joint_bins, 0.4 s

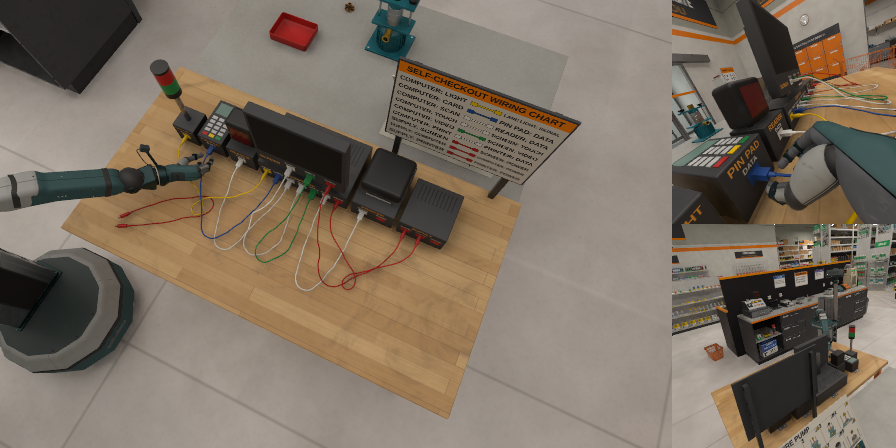R joints -49 71 50 -9 71, 606 683 892, 1 87 -49, 100 0 2, 11, tips 15 28 124, 15 66 125, 6 43 71. Torso joints 570. Base. Camera 1274 251 2088, -15 31 -94, 91 42 0

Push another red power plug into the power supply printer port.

130 117 143 123 128 32 128 128 128 128 128 128 128 129 130 128 128 128 128
